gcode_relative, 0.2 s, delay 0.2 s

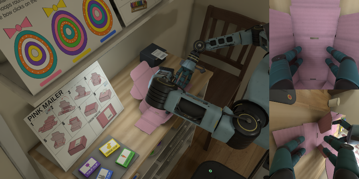R 458 -136 39, 1 76 -65, 1 65 76, 48, tips 18 -32 131, 19 32 131, -19 32 131, -19 -32 131. L 459 35 17, 0 0 -100, 100 0 0, 63, tips 19 40 131, 19 -40 131, -19 -40 131, -19 40 131. Base. Camera 46 809 1066, 41 -54 -73, -80 -60 -1

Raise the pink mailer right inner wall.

T1 G91 G1 X-1.2 Y-21.5 Z5.0 A0.2 B-0.2 C-9.0 S19.8
T1 M100 (thumb) 0.0 -15.5 4.6
T1 M100 (index) 0.0 24.3 7.6
T1 M100 (middle) 0.0 24.3 7.6
T1 M100 (ring) 0.0 -23.2 6.8
T2 G91 G1 X0.0 Y0.0 Z0.0 A0.0 B0.0 C0.0 S64.6
